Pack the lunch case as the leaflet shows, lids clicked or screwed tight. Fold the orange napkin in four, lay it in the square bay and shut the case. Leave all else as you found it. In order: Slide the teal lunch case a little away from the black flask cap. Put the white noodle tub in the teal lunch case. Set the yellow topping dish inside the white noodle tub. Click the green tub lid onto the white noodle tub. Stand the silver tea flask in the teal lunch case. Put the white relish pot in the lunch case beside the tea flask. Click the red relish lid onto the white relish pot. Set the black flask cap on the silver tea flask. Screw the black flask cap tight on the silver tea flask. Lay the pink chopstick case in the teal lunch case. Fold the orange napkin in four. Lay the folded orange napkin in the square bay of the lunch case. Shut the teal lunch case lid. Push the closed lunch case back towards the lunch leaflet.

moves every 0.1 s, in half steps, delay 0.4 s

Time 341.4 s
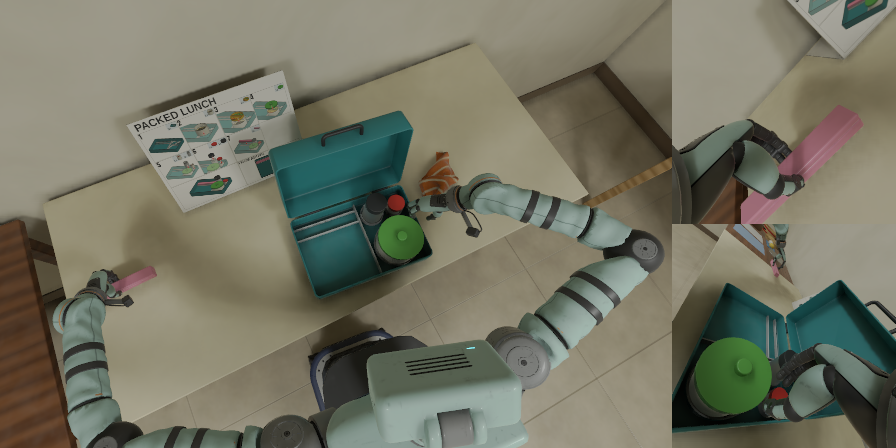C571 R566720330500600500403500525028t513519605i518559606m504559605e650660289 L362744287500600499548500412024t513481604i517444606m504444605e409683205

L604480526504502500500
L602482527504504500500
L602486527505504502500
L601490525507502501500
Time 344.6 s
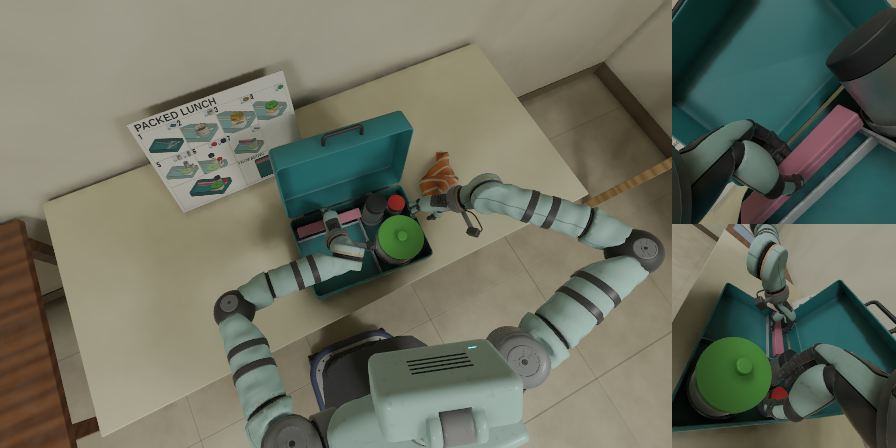C571 R566720331500600500403500525028t513519605i518559606m504559605e650660289 L505745334490596527534528410024t513481604i517444606m504444605e451706266

hold
hold
L497494497
L496494495
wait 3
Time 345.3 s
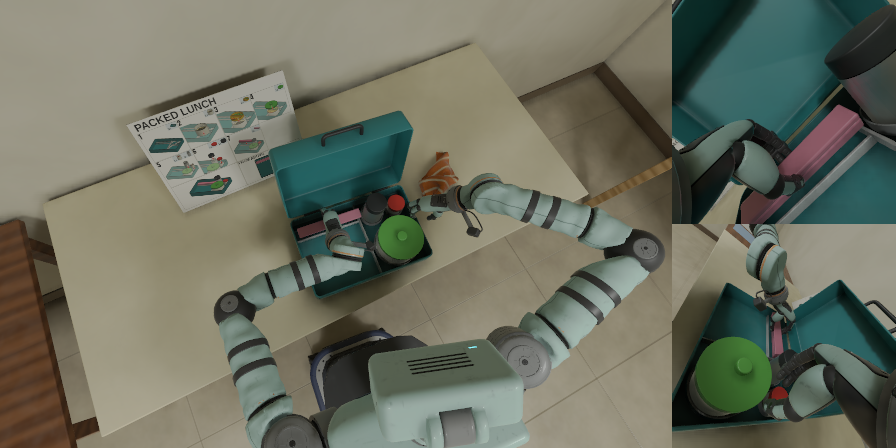C571 R566720331500600500403500525028t513519605i518559606m504559605e650660289 L505746334490596527534528410024t513481604i517444606m504444605e451706266

L492504501501498502500
L484512504504498505500
L489514500
L496514495
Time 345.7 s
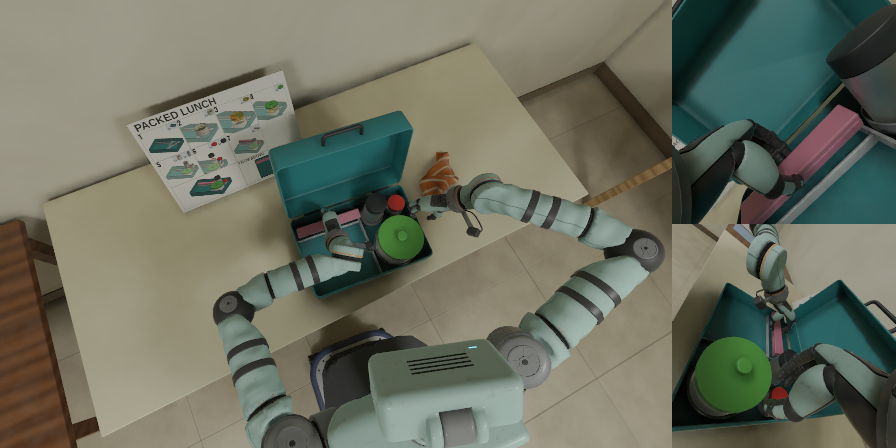C571 R566720331500600500403500525028t513519605i518559606m504559605e650660289 L505746334490596527534528410024t513481604i517444606m504444605e450706266

L502508490
L505500485
L504498488
hold
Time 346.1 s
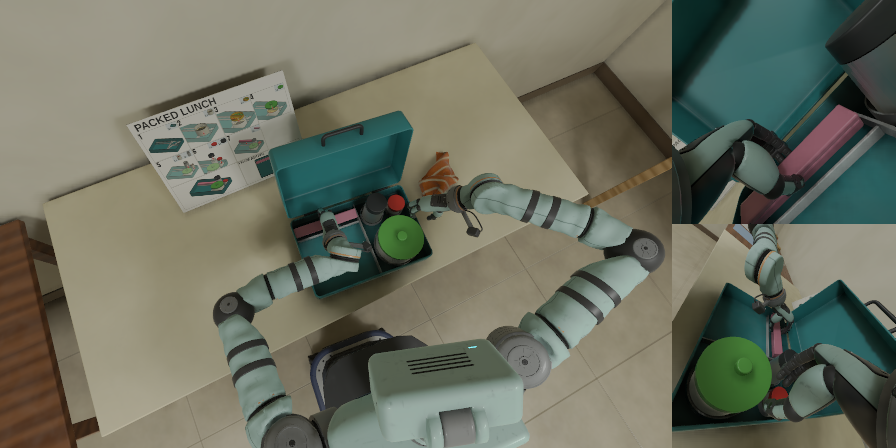C571 R566720331500600500403500525028t513519605i518559606m504559605e650660289 L503749334488595528534530411024t513481604i517444606m504444605e450707265

hold
hold
L498498496
L498502496499498498500
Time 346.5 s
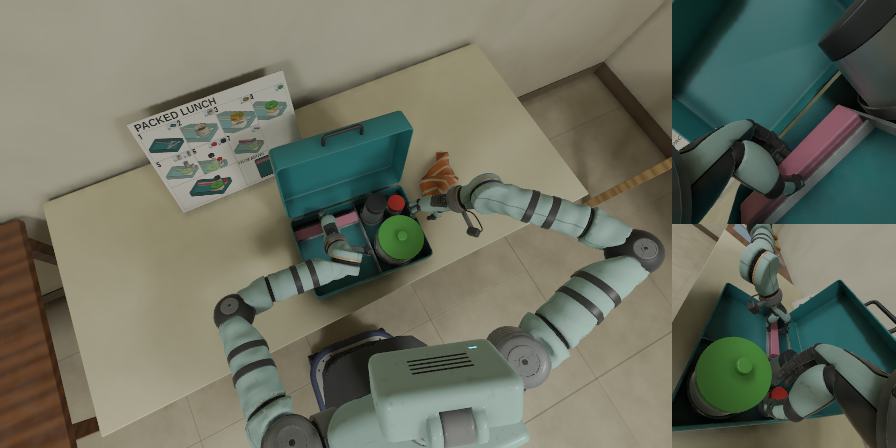C571 R566720331500600500403500525028t513519605i518559606m504559605e650660289 L504750333488595528534531411024t513480604i517444606m504443605e450709265

L499504498497498499500
L500504500496500500500
L499502498t501486497m500506498
L499502498499500498500
L499502498497500499500
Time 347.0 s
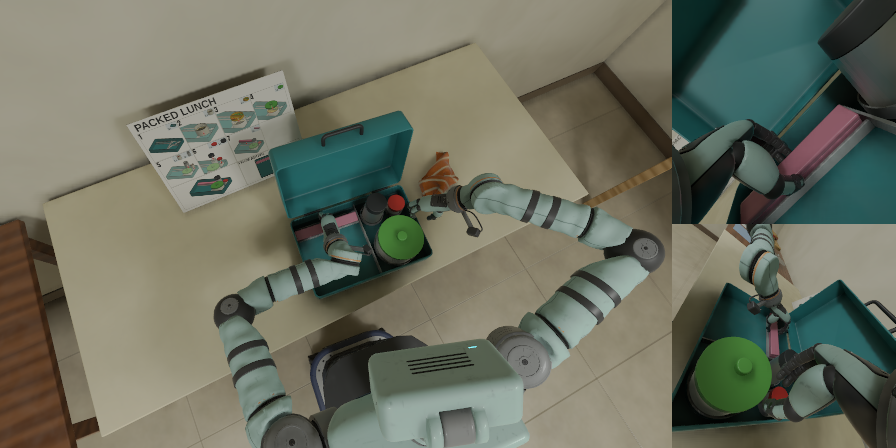C571 R566720331500600500403500525028t513519605i518559606m504559605e650660289 L503751333488595528534530411024t513480604i517444606m504443605e450709265

L499502498497500499500
L499504498
L499496498
L498496496
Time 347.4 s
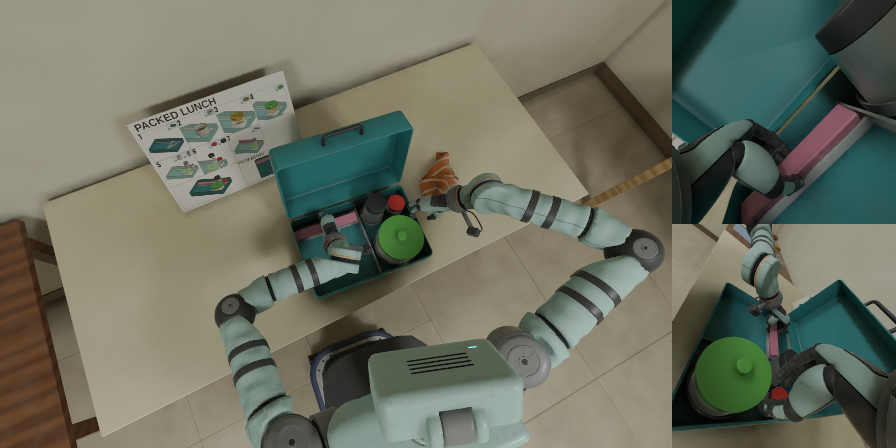C571 R566720331500600500403500525028t513519605i518559606m504559605e650660289 L503752333489596526535528411024t512480604i517444606m503443605e450709265

hold
hold
hold
hold
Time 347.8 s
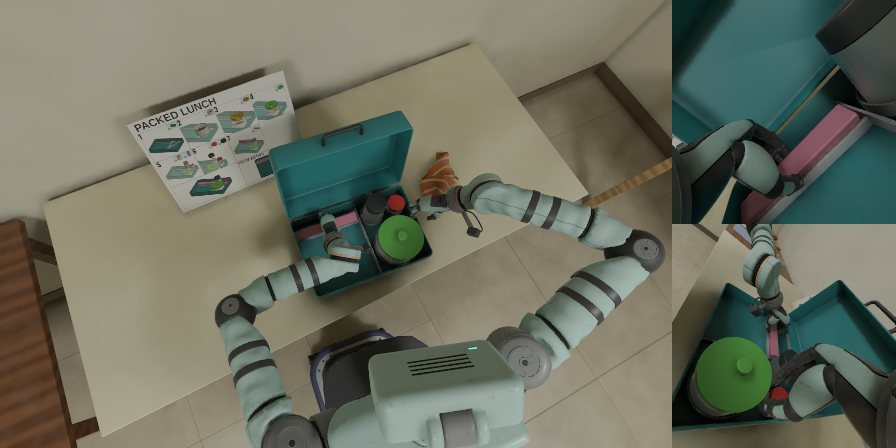C571 R566720330500600500403500525028t513519605i518559606m504559605e650660289 L503752333489596525535527410024t512480604i517444606m503443605e451709265

L498496496502500499500t502488497i500510497m500505498
L500494496t501495499i500504499m500502499
Lt500501500i500499500m500499500
L500492496m500499500
L501478493t500502500i500498500m500498500
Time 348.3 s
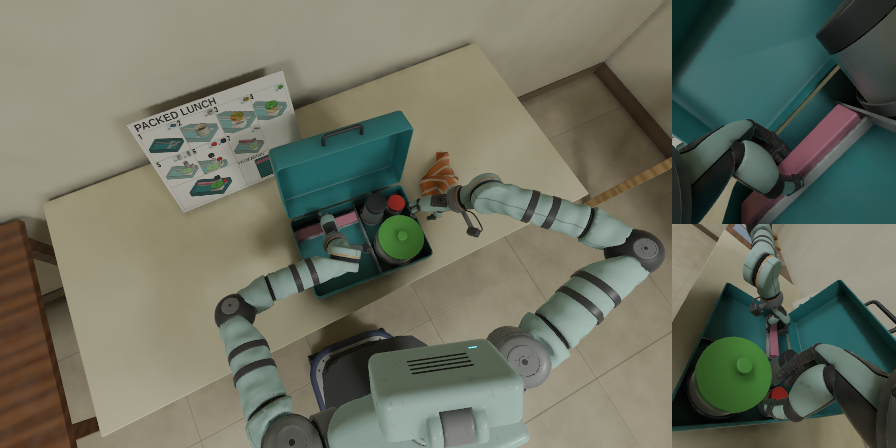C571 R566720331500600500403500525028t513519605i518559606m504559605e650660289 L503752333489596525535527410024t512480604i517444606m503443605e450709265

L502464490t500502500i500498500m500498500
L502450488t500504500i500496500m500496500
L503444486t500502500i500495500
L503450486e499478507
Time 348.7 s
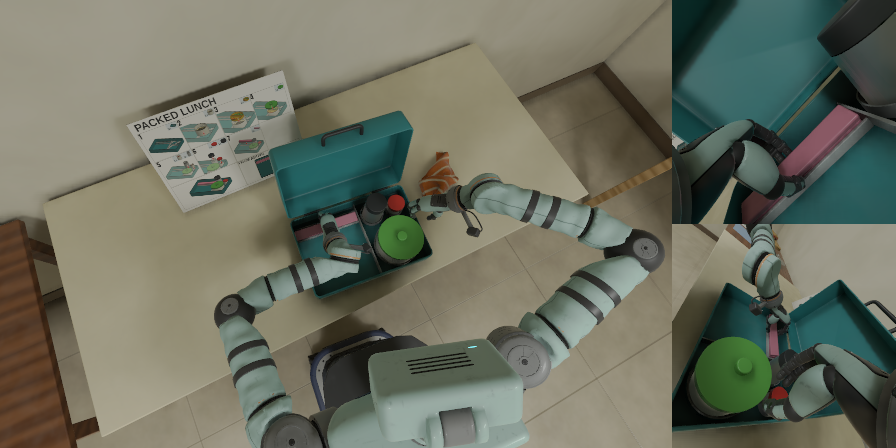C571 R566720331500600500403500525028t513519605i518559606m504559605e650660289 L503751333489596525535527410028t512482604i517442606m503442605e450709265

L502460490t500499500i500499500
L500474494
L500486496
L500492496i500500499
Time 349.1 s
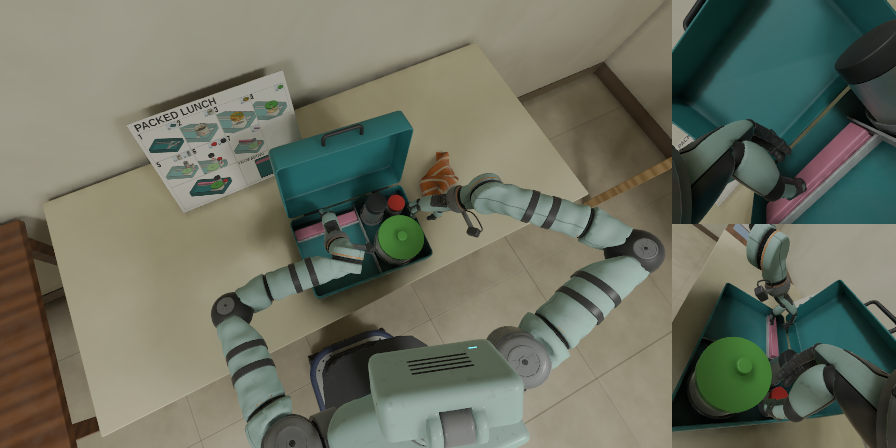C571 R566720331500600500403500525028t513519605i518559606m504559605e650660289 L504740331490596526535528410035t512485604i518438606m503438605e449706265

hold
L499496498
L499496498
hold
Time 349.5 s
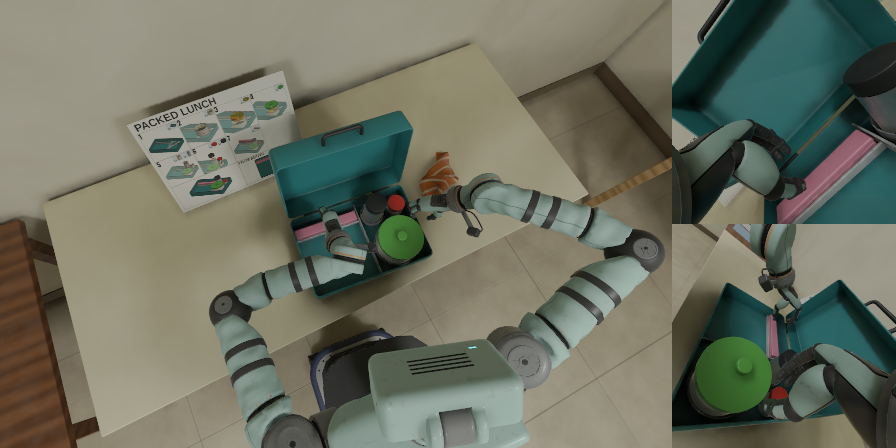C571 R566720331500600500403500525028t513519605i518559606m504559605e650660289 L505736330489596525535528410034t512484604i518438606m503438605e449703266

hold
L498476496
L498456496
L499446498
L499444498
L498452496
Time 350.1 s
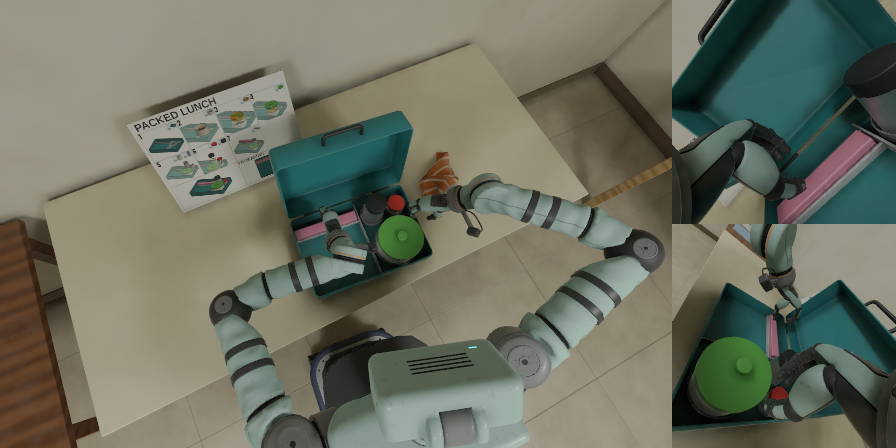C571 R566720331500600500403500525028t513519605i518559606m504559605e650660289 L504734330489596525535528410034t512484604i518437605m503438605e449702266

L498464496
L499478498
Le501490502
hold
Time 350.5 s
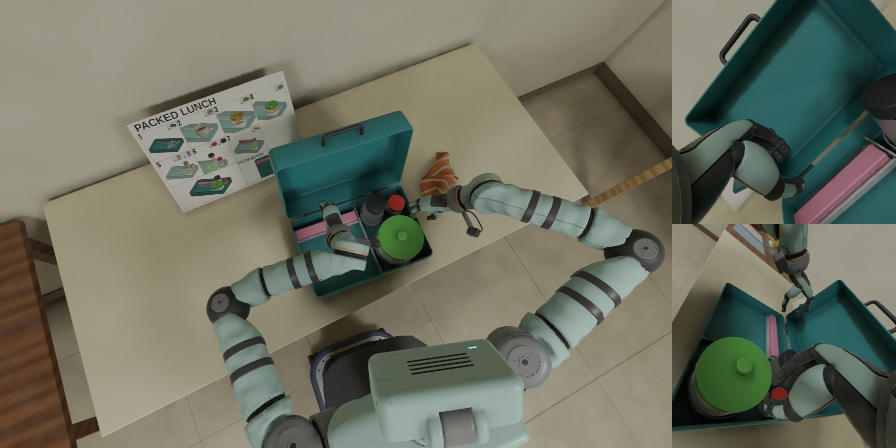C571 R566720331500600500403500525028t513519605i518559606m504559605e650660289 L505723330489596525535527410034t512484604i518437605m503438605e449697268

hold
hold
B499497500
B498491501
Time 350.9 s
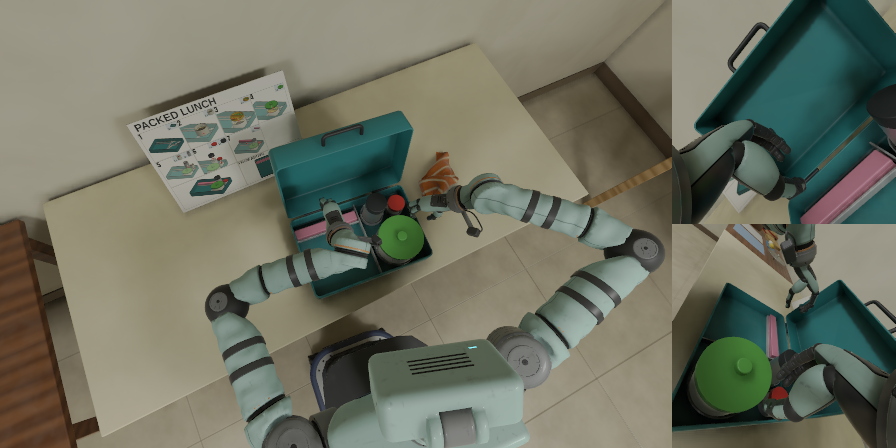C571 R566720331500600500403500525028t513519605i518559606m504559605e650660289 L505721330489596525535528410034t512484604i518437605m503438605e449695268

B497484502
B496477502
B494471503
B493465503
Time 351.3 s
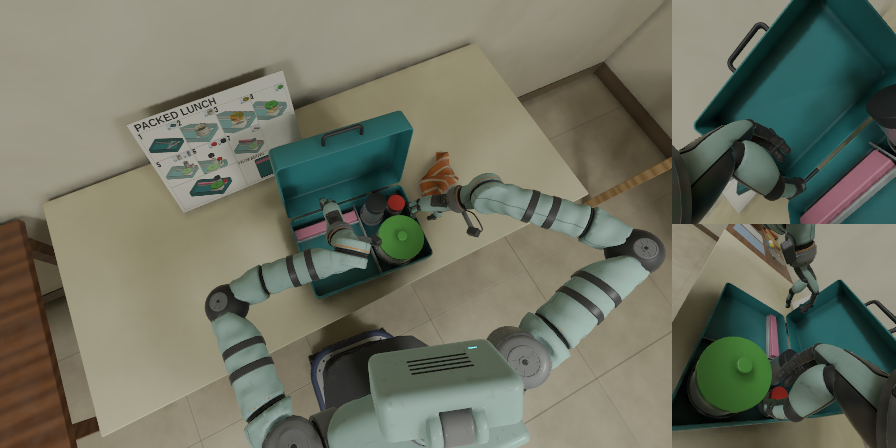C571 R567720331500600500403500525028t513519605i518559606m504559605e651660289 L505721330490596525535527410034t512484604i518437605m503438605e449695268

B492459504
B491454504
B490450505
B489445505
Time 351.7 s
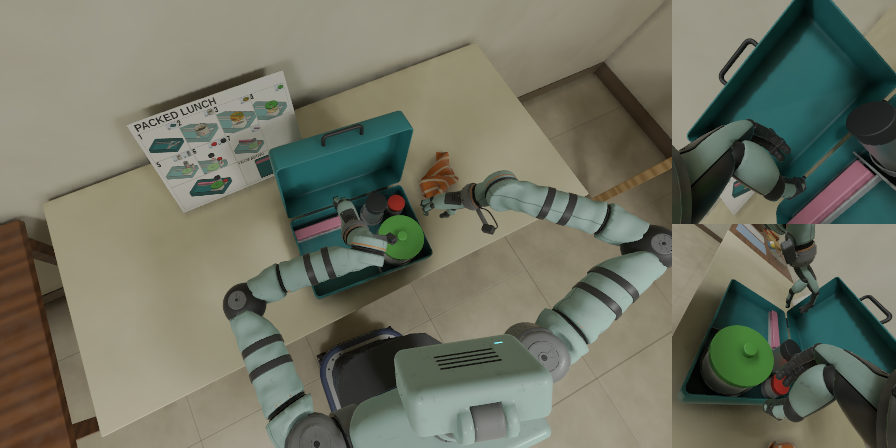C571 R577720333500600500403500524028t513519605i518559606m504559605e660660292 L515721331489596525536527411034t512484604i518437605m503438605e459695269

B488441505
B488438506
B487436506
B487433506
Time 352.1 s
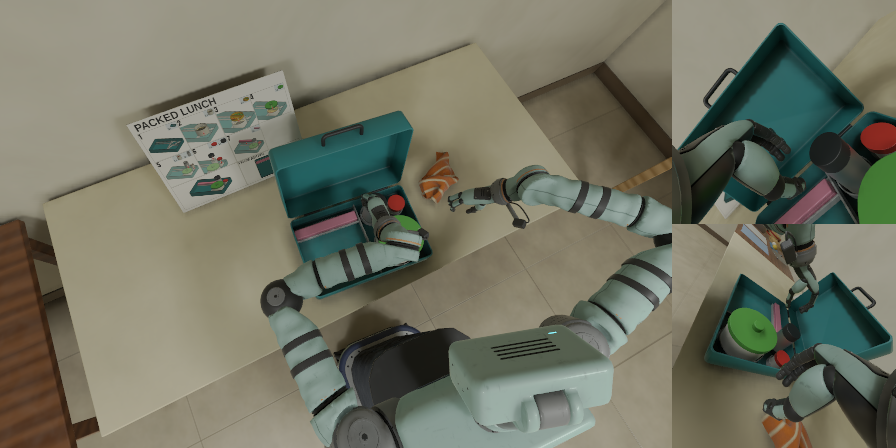C571 R600720337500600500403500522028t513519605i518559606m504559605e685660298 L538721334489596525537527411034t512484604i518437605m503438605e484695271

B487432507
B486431507
B486430506
B487431506
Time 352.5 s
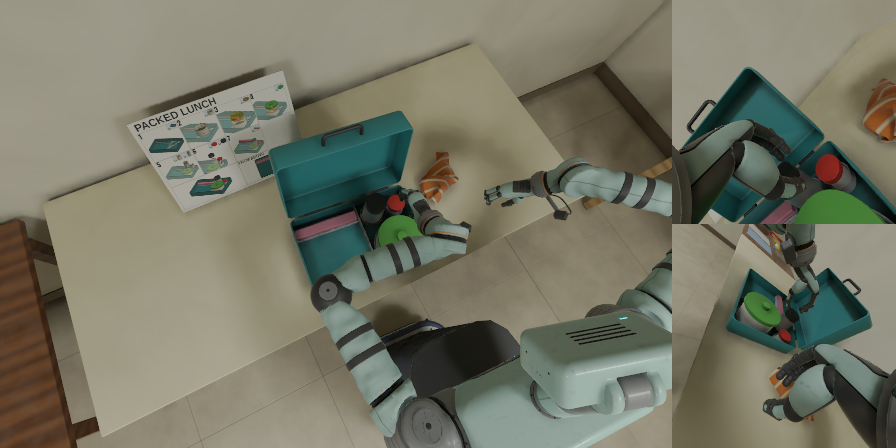C571 R623720341500600500402500521028t513519605i518559606m504559605e705660303 L561721338488596525538527412034t512484604i518437605m503438606e505695274

B487433507
B487435507
B487437506
B488440505
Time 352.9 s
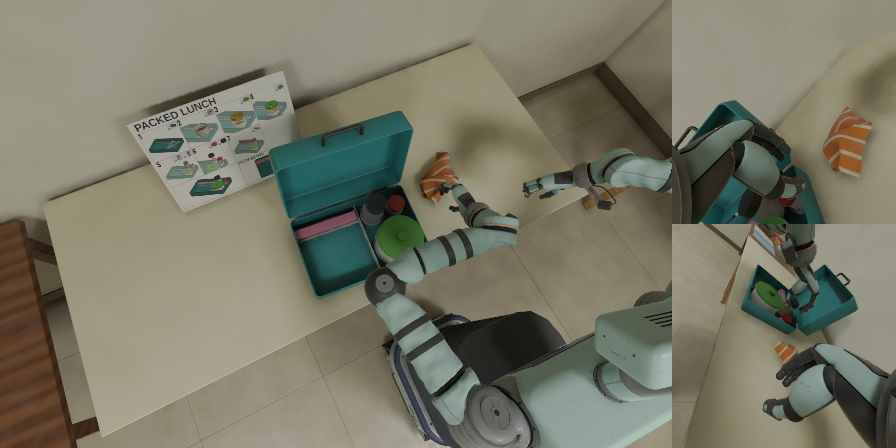C571 R652720348500600500402500519028t513519605i518559606m504559605e734660311 L590721343488596525540528413034t512484604i518437605m503438605e534695278

B489443505
B490447505
B490452505
B491457504
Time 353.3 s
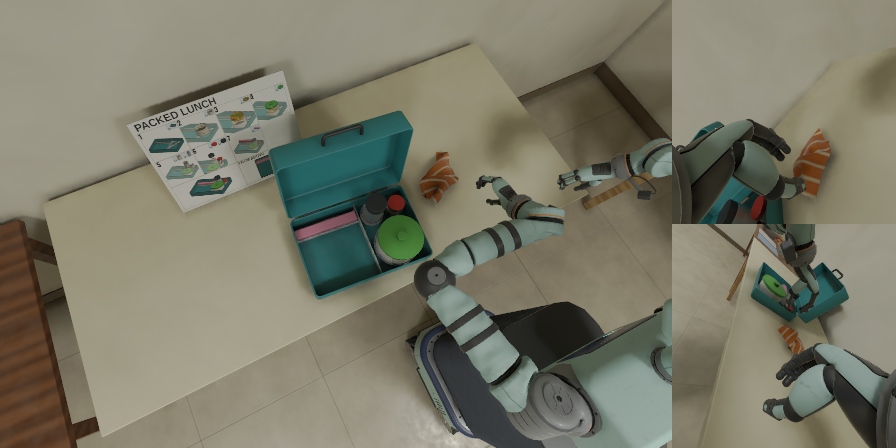C571 R681720355500600500401500517028t513519605i518559606m504559605e768660321 L619721349487596524542528414034t512484604i518437605m503438606e569695283

B493463503
B494469503
B495474503
B496481502
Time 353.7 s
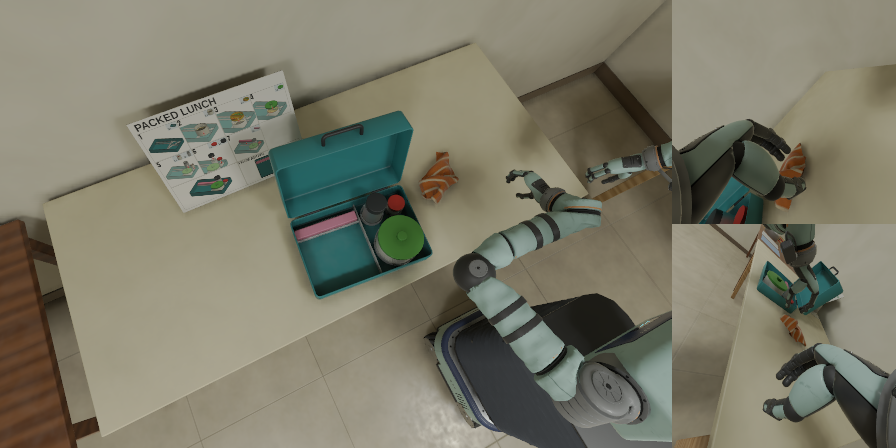C571 R699721360500600500401500515028t513519605i518559606m504559605e783660326 L637721353487596524543527414034t512484604i518437605m503438605e585695285

B497488501
B499494500
hold
hold
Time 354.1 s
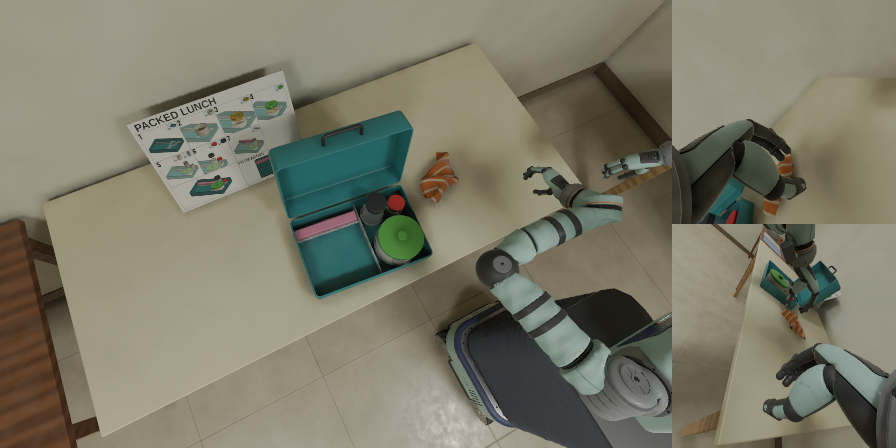C571 R711720363500600500401500514028t513519605i518559606m504559605e797659330 L649721356487596524544528415034t512484604i518437605m503438605e599695288

hold
hold
hold
hold
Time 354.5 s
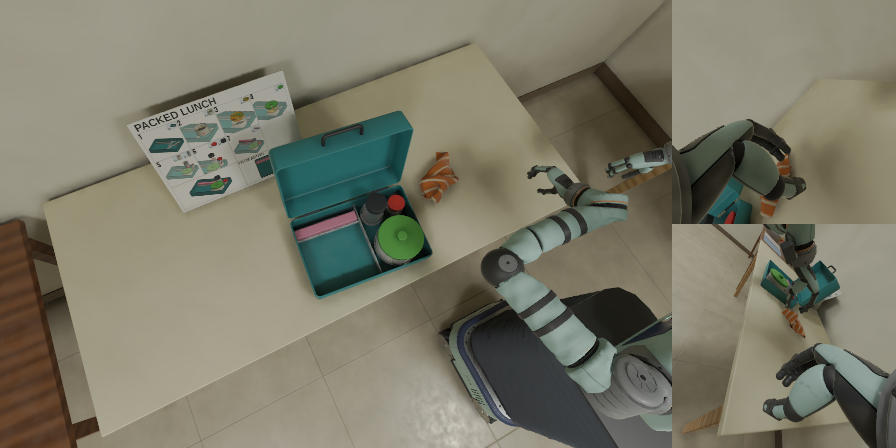C571 R713720363500600500401500514028t513519605i518559606m504559605e800659331 L651721356487596524544528415034t512484604i518437605m503438605e602695289

hold
hold
hold
R495496498 L494498496m500501500
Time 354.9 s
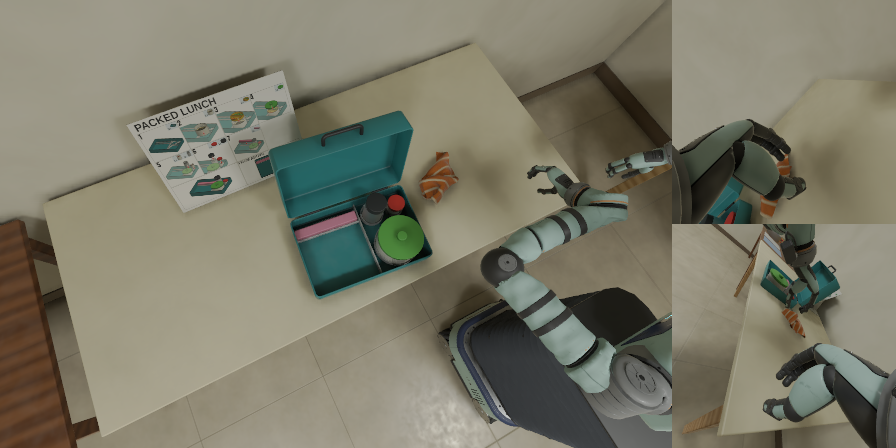C571 R713720363500600500401500514028t513519605i518559606m504559605e800660331 L652721356487596524544528415034t512484604i518437605m503438605e602695289

R472498501 L469504493497504499500t500496500i500504500m500504500
R443502504500498500500 L440512490492510497500
R418504506 L417518487490512496500t500496500
R405506507502498499500 L403520486487514495500t500496499m500502499
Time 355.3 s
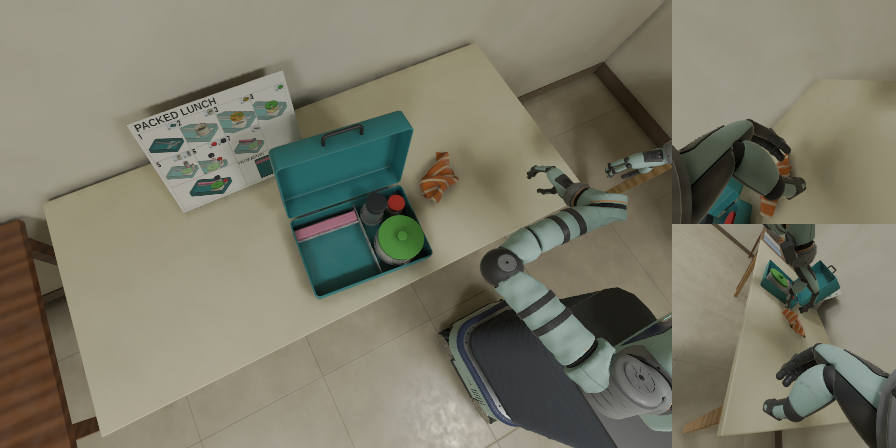C571 R713720363500600500401500514028t513519605i518559606m504559605e800660331 L651721356487596524544528415034t512484604i518437605m503438606e602695289

R405506507 L400518488487514495500t500499500m500501500
R405508507501498502500e411500541 L400518488487514495500t500497500i500501500m500502500
R405508505 L402518489487514495500t501493498i500505499m500503499
R405508505 L400516490487514495500t500501500i500501500m500499500
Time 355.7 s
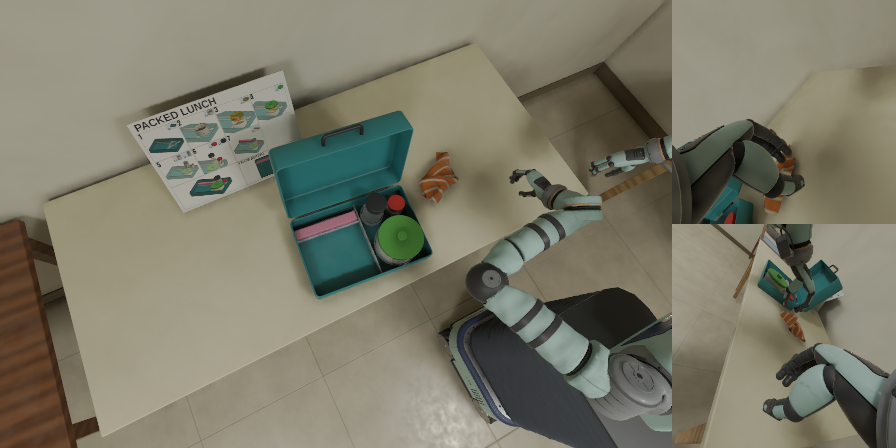C571 R699722365500600499401500513028t513519605i518559606m504559605e791660339 L637724354490598519538521410026t513480604i518441605m503441605e593696281

R406510504503498501500 L402516489488514496500
R405510505 L408518488490514496500i500498501m500498501
R405510505 L429514491492510497500
R406512504501498502500 L449508493495506498500
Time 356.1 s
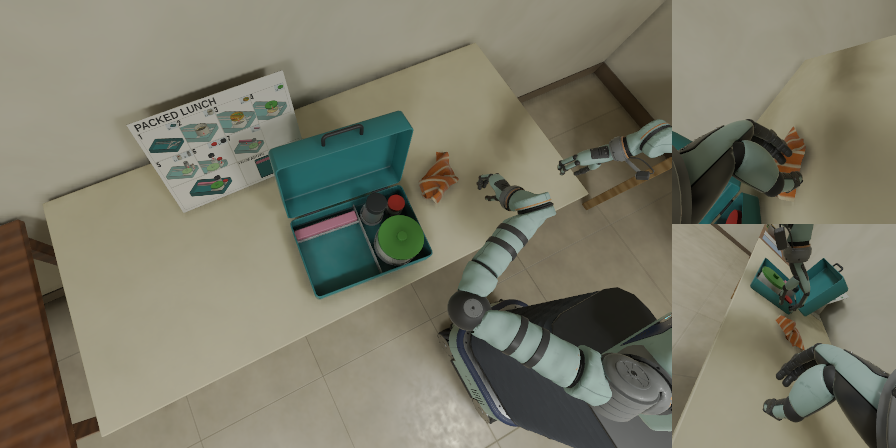C571 R677724367501600499401501512028t513519605i518559606m504559605e771660348 L615729352496600509528509405019t513475603i518444604m503444605e581696266

R411510505501496502500 L474502494496504500500
R420510505e413528493 L494498496
R439506504503498503500
R460502502503498503500
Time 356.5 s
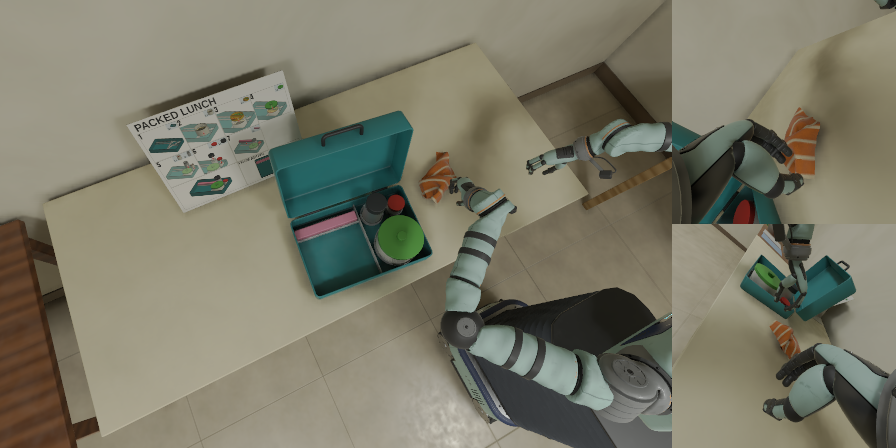C571 R653728369501600499400501510028t513519605i518559606m504559605e746665352 L595734350500600501519501402025t512479604i518442605m503442606e576696256

R478500500
R491500499
R497498499
R500496500
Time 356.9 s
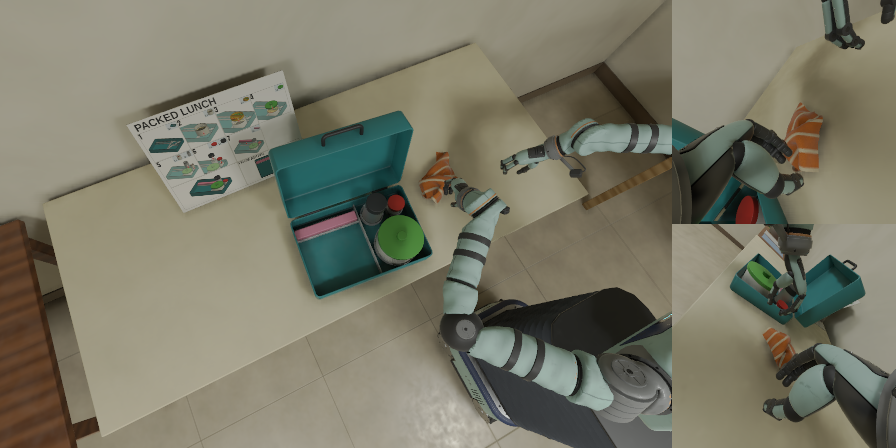C571 R639730370501600500400501508028t513519605i518559606m504559605e733669351 L594734349500600500519500402025t512479604i518442605m503442606e576696255

R500496500 L502496499
hold
hold
hold
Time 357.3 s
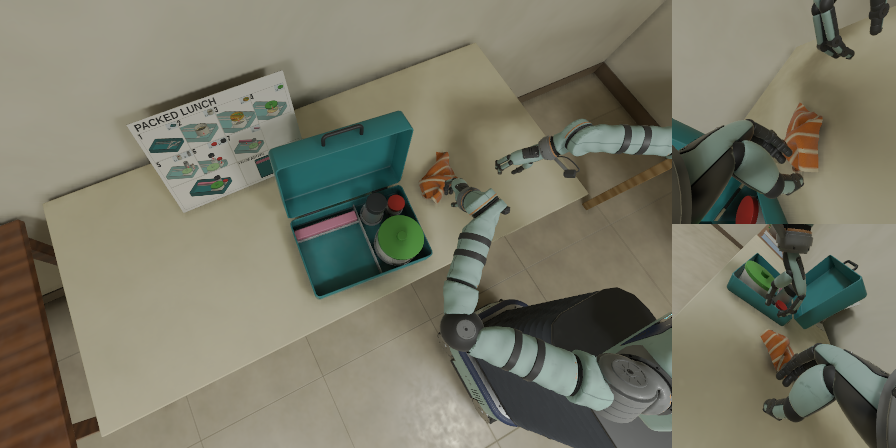C571 R637730370500600500400500508028t513519605i518559606m504559605e729671350 L594734349500600500519500402025t512479604i518442605m503442606e576696255

hold
hold
R505496496 L506498500
hold
R504496498 L504496500
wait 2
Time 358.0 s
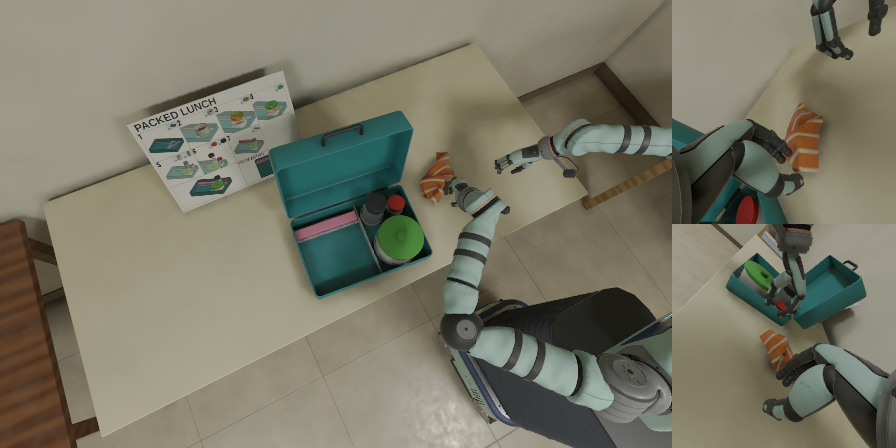C571 R637730370500600500400500508028t513519605i518559606m504559605e729671350 L594734349500600500519500402025t512479604i518442605m503442606e576696255

L500516515502510499500t500499501i500502500m500503500
L497538534504520500500t500498500m500502500
L496550543504524500500t501492499i500506499m500503499
L497554540504526500500t500498500i500501500m500501500
L499554529505520502500
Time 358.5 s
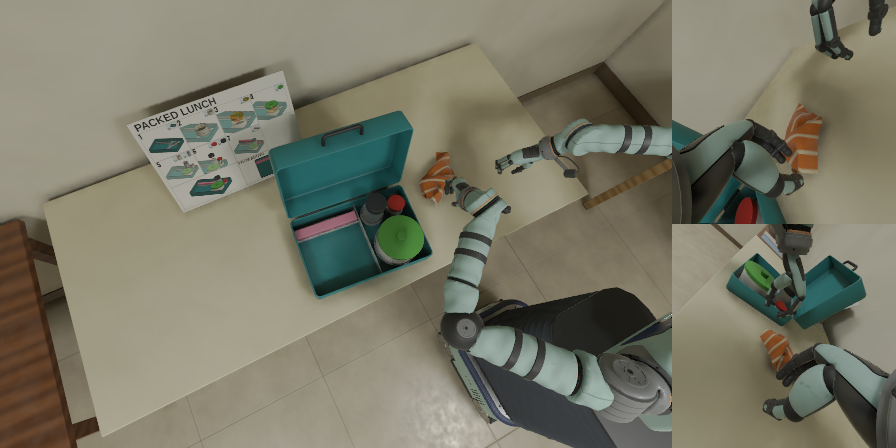C571 R637730370500600500400500508028t513519605i518559606m504559605e730671350 L595734350500600500519500402025t512479604i518442605m503442606e576696256

L500550515503510503500
L502542504503504501500
L502536499
L502526499
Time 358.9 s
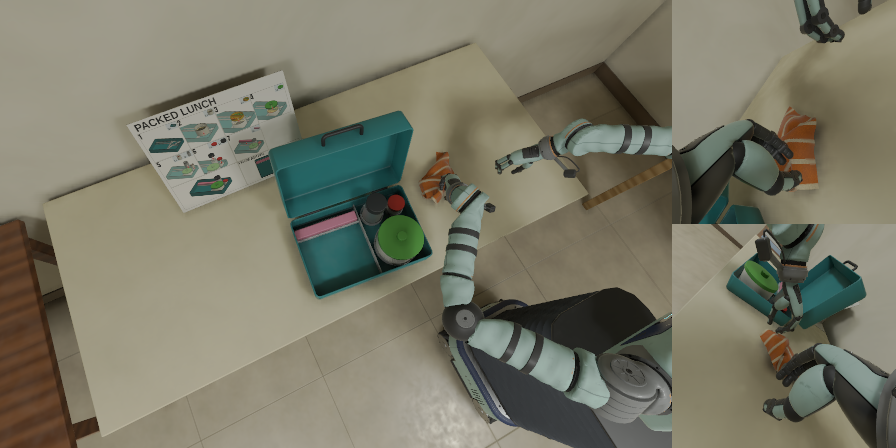C571 R637730370500600500400500508028t513519605i518559606m504559605e729671350 L593745358501600502501502400017t513475604i518446605m503445605e580703261

L502514499
L502506499
hold
hold
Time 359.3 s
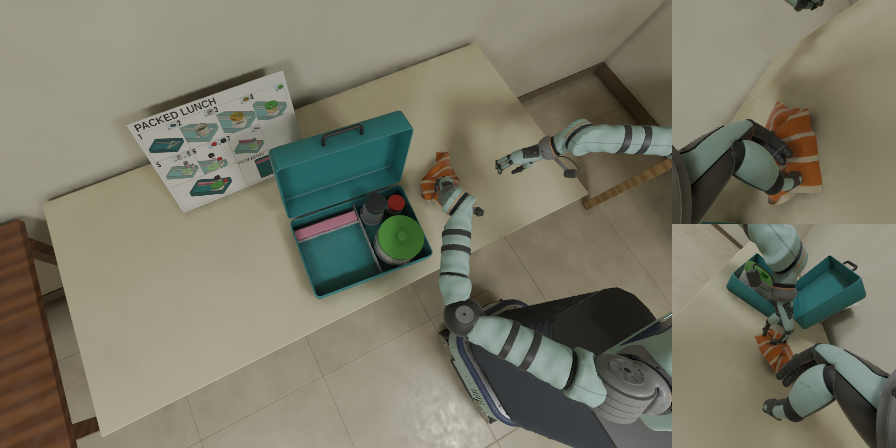C571 R637730370500600500400500508028t513519605i518559606m504559605e730670350 L593756361500600504496504400020t513476605i518445605m503444606e583709263

Lt500501500
Lm500500499
hold
L501502497
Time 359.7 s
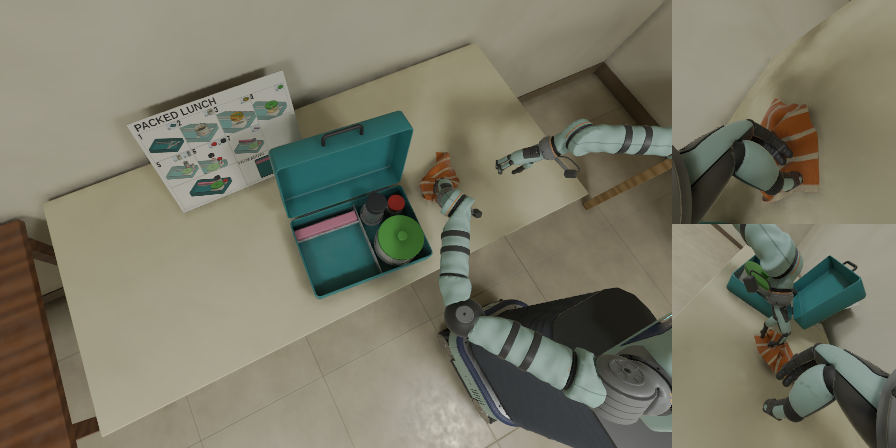C571 R637730370500600500400500508028t513519605i518559606m504559605e729671350 L593757361500600504496504400019t512476605i518445605m503444606e584710263

Lt501501500
L501498497m500500501
L505482496500502500500
L507464495500504500500
L511464491500506500500
L515478489500508500500t499500500
L512490493499508498500
L508494494
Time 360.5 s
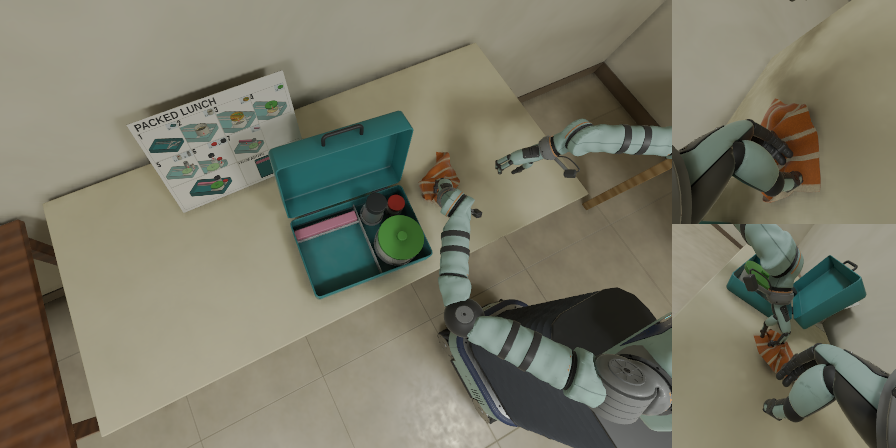C571 R637730370500600500400500508028t513519605i518559606m504559605e729671350 L593756361500600504495504400020t513477604i518445605m503444605e583709263

L505494496500502500500
hold
L504496498
hold
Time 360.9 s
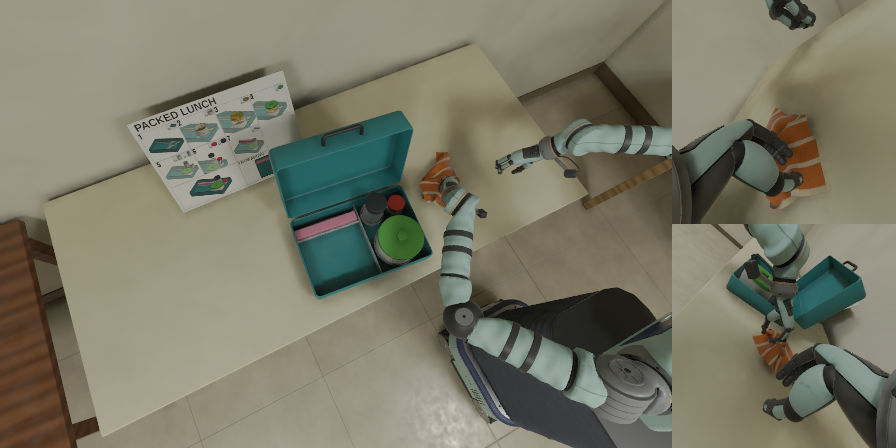C571 R637730370500600500400500508028t513519605i518559606m504559605e730670350 L595752359501600504490504401020t513477604i518444605m503445606e582707262

hold
hold
L503514497498504501500
L503530497498506501500
L504528498500504500500
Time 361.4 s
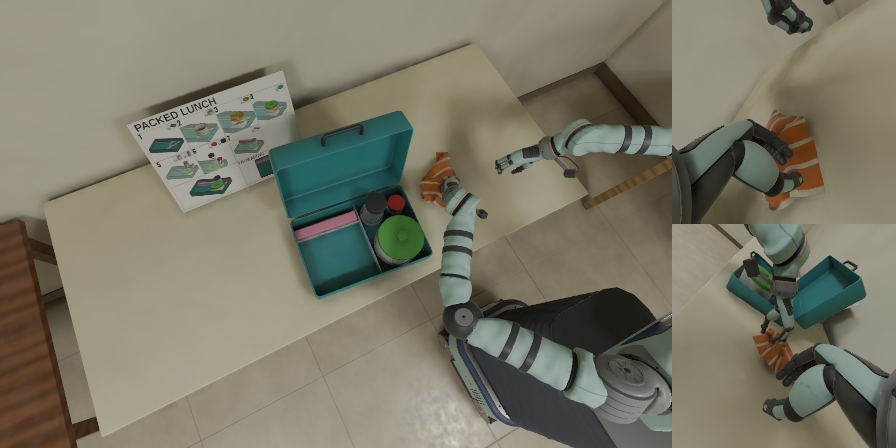C571 R637730370500600500400500508028t513519605i518559606m504559605e730670350 L596751359501600504489504401020t512477604i518444605m503445606e582707261

L502516499
L501506497
L503502497
hold
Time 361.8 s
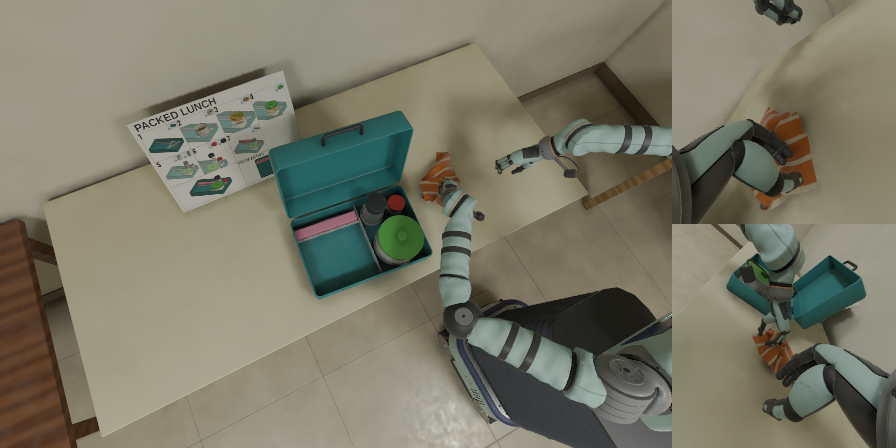C571 R637730370500600500400500508028t513519605i518559606m504559605e730671350 L596756359501600503486503401020t512477604i518444605m503445606e583709262

hold
Lt501500501
hold
Lt501498501i500503500m500503500
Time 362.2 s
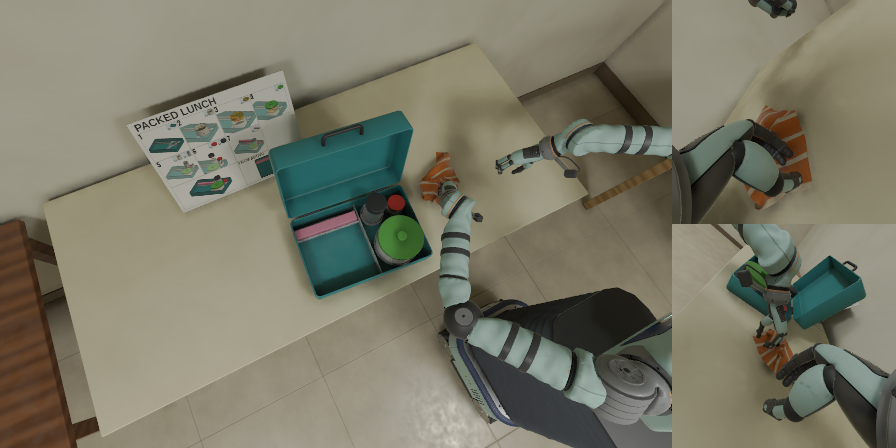C571 R637730370500600500400500508028t513519605i518559606m504559605e729671350 L596758359501600503486503401020t512477604i518444605m503445606e583710262

Lt501495500i500505500m500506500
Lt501494500i500505500
Lt501494500i500506500m500506500
Lt500495500i500506500m500506500
Lt500495500i500506500m500506500
Lt500494500i500506500m500506500
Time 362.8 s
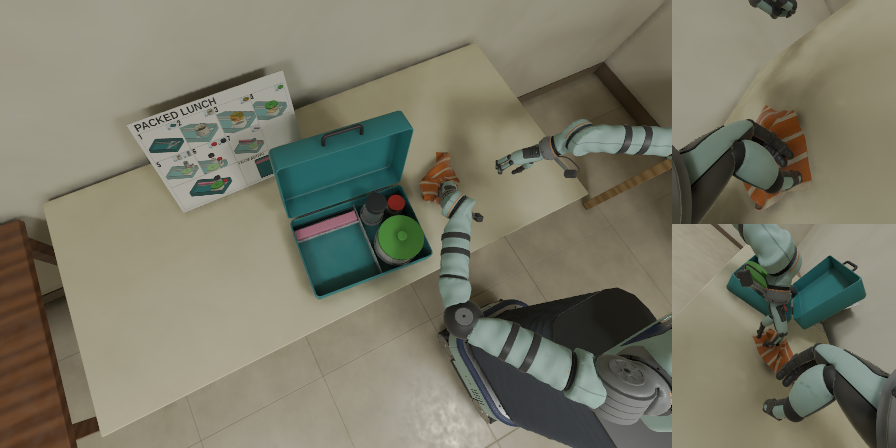C571 R637730370500600500400500508028t513519605i518559606m504559605e729671350 L596757359501600503486503401014t512474605i518448606m503448606e583710262

Lt500494500i500506499m500506500
Lt500494499i500507498m500506499
Lt500493499m500505499
Lt501493498i500503499m500503498
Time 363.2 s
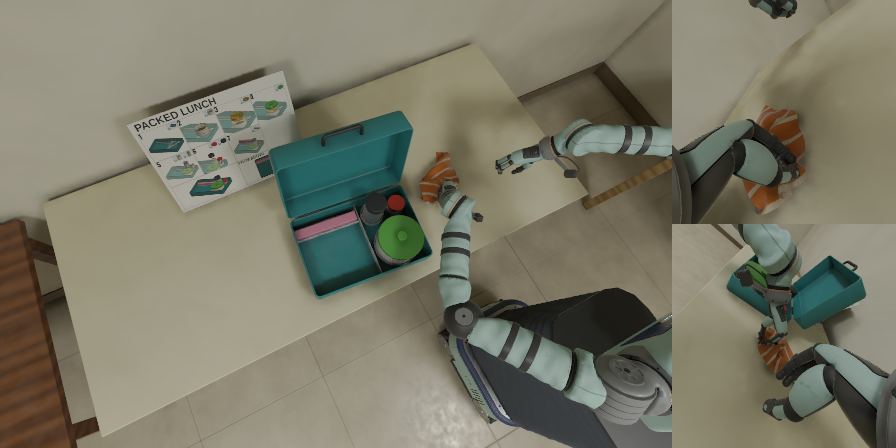C571 R637730370500600500400500508028t513519605i518559606m504559605e729671350 L596757359501600503486503401001t512468605i518454606m503455606e583710262

L501504497t501488496i499505498m501504498
Lt502484494i499509497m501506497
hold
hold
Lt502485495i498509496
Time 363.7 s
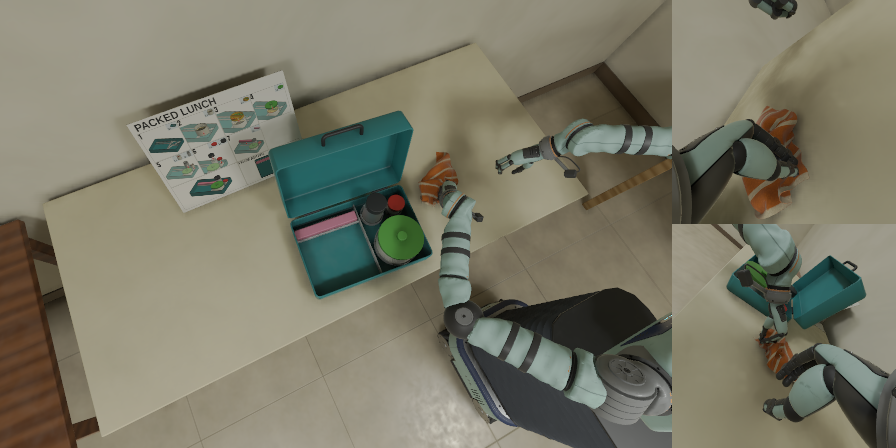C571 R637730370500600500400500508028t513519605i518559606m504559605e729671350 L596757359501600503486503401000t512466606i518458605m503459606e583710262

hold
hold
Lm501505497
Lt502487495
hold
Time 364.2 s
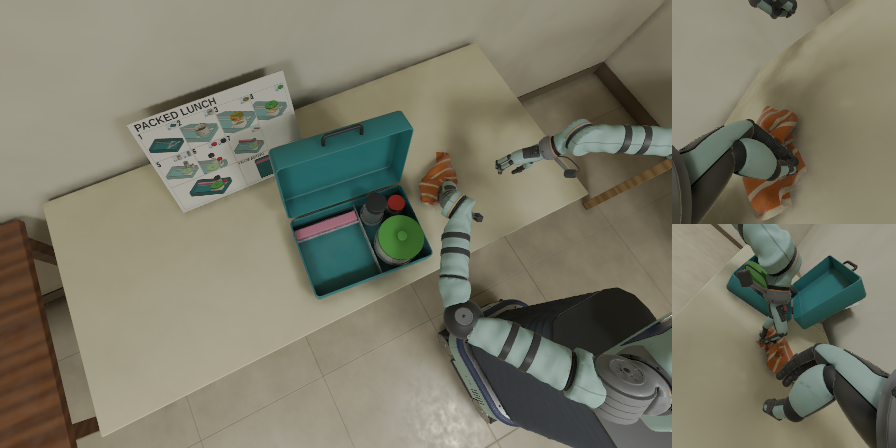C571 R637730370500600500400500508028t513519605i518559606m504559605e729671350 L596758359501600503486503401000t512463605i519459605m503460606e583710262

L502496499
L502488499
L504480498
L503474497
L501470497
